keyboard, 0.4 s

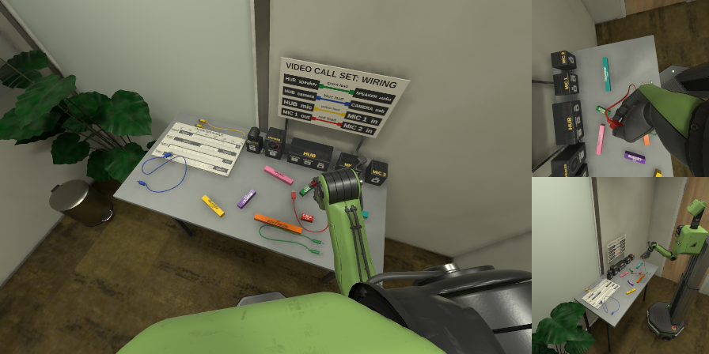R 158 585 353, -27 55 79, 45 80 -40, 7, tips 15 36 125, 24 57 126, 6 58 126, -10 43 56. Base. Head -9 57. Camera 845, 0 84 54, 100 0 0

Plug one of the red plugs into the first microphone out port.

> d1 x7 B 0 0 -11.6
